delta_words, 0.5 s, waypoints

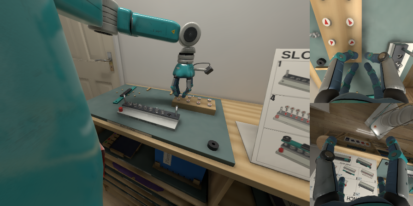R 348 -51 -52, 0 100 0, -57 0 82, 126, tips 0 -73 123, 72 0 123, 0 72 123, -72 0 123. L 115 176 419, 0 100 -1, 34 -1 -94, 23, tips 0 18 123, 19 0 123, 0 -18 123, -18 0 123. Base. Head 55 28. Camera 267, 0 47 88, 100 0 0

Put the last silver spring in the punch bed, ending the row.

R right 0 L right 92 down 14 away 96 tipaway 0t500500500i500500500m500500500r500500500 B500500500 E499500
